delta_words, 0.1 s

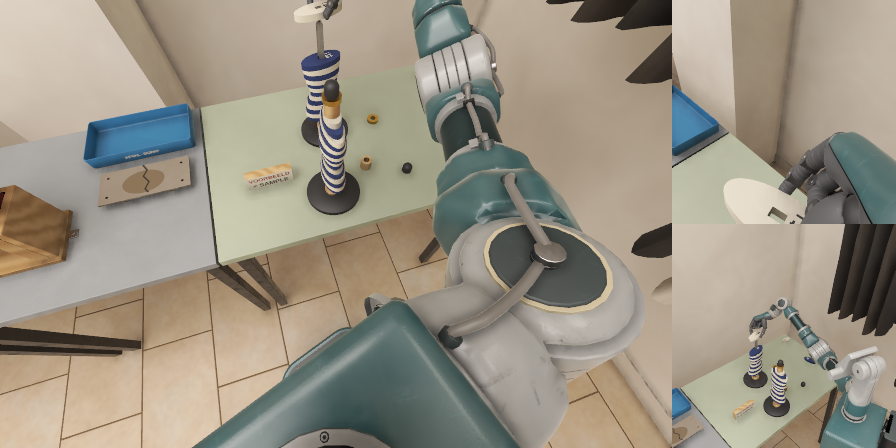R -36 307 670, -37 88 -31, -64 -1 76, 25, tips 15 19 124, 15 73 126, 7 45 63, -10 43 56, -22 41 51. Base. Head -34 63. Camera 652, 0 89 45, 100 0 0

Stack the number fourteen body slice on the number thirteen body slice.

R right 1 down 2 cw 1 close 15t501509499i501491499m500500500r500500500l500500501 B500500500
